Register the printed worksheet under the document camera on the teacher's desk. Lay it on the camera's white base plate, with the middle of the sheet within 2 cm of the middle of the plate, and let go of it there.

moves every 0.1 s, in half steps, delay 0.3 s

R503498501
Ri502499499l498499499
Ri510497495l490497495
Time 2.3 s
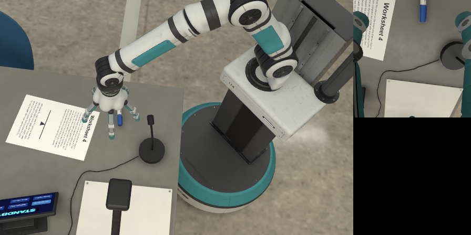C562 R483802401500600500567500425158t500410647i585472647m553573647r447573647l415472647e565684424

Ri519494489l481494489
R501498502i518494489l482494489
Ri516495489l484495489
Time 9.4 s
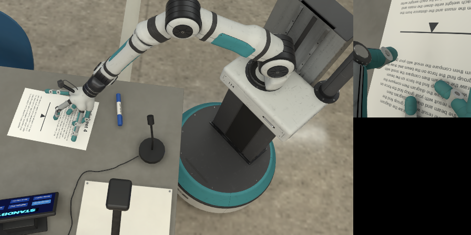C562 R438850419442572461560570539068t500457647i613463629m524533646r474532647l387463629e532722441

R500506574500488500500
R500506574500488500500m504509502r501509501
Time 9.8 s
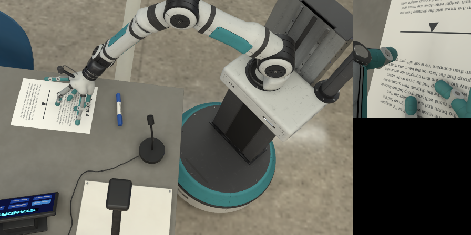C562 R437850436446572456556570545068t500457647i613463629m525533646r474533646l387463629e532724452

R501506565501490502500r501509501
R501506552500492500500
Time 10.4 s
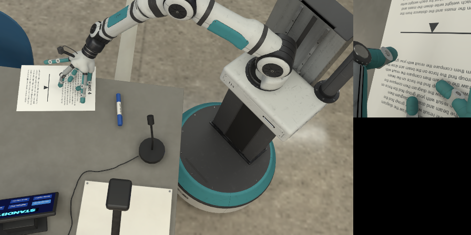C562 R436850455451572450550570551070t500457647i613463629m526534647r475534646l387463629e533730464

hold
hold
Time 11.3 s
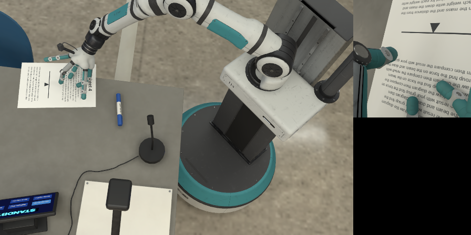C562 R436850456452572450550570551070t500457647i613463629m526535646r475535647l387463629e533731465

R510474509495500504500t500510500m493489499r506488499
R520470521490500508500t500510500m493489499r506490499
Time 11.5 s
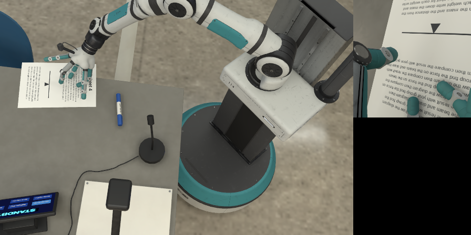C562 R436849456452572450550569551071t500459647i613463629m526537647r476536647l387463629e533730465

R527478537484502510500t500505500m497495500r503495500
R534488552482504510500t500504500m497496500r502497500
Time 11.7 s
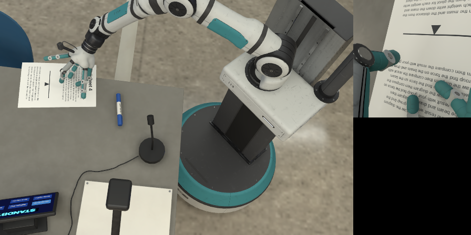C562 R437847456451571449550571550057t500465647i613463629m522531647r479529647l387463629e534728465

R542500562481506513500t500503499m499499499r501498499
R546506562480506515500t500507498i498501502m497496498r503495498l502501502
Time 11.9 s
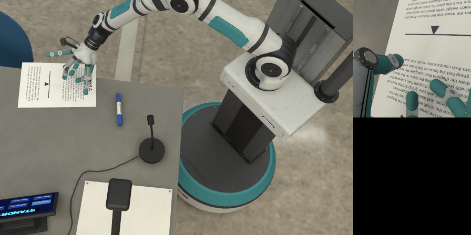C562 R440844460448566446548575546045t500470647i613463629m519526647r482524647l387463629e536727469

R546508562480506515500t500501500i500500499m499498500r501499500l500500499
R546510562482506515500t500502500i499500500m499498500r501498500l501500500
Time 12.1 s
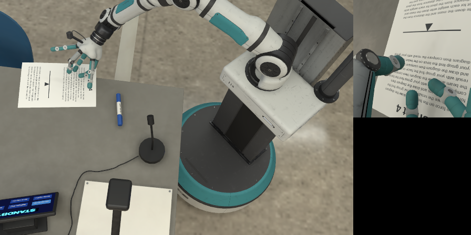C562 R444844467444560443545580540043t500472647i613463629m518524646r483523647l387463629e538728474

R548514562482508516500t500497501i501500499m500500501r499502501l499500499
R549520557483510518500
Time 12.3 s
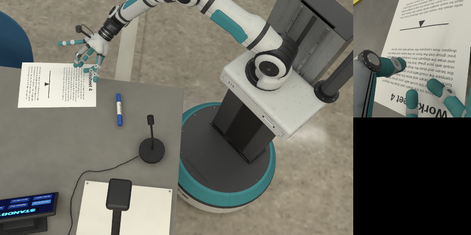C562 R448845474440552440541585532037t500475646i612464630m516523646r484521646l388464630e540731480

R549532547481512519500
R548544535479512520500
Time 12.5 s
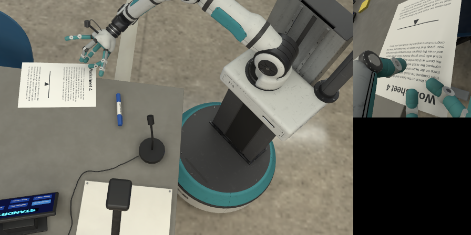C562 R453846480435545438537589525037t500474646i612464630m516522646r484521646l388464630e542735486

R537550517480510517500
R528550501484510514500
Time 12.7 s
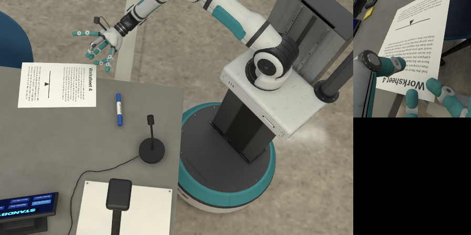C562 R460851487428533439530594515040t500472647i613464629m517523646r483523647l387464629e545740491

R521540493489508512500
R516528492492504509500
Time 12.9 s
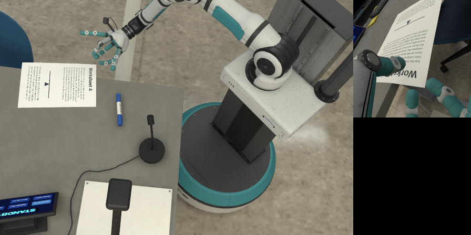C562 R463855488425526439526596509040t500472647i613464629m517523646r483523647l387464629e546749495

R509514495495502504500
hold
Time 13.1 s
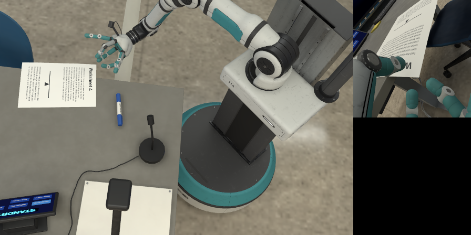C562 R465860488422519440521598503040t500472647i613464629m517523646r483523647l387464629e547755496

hold
hold
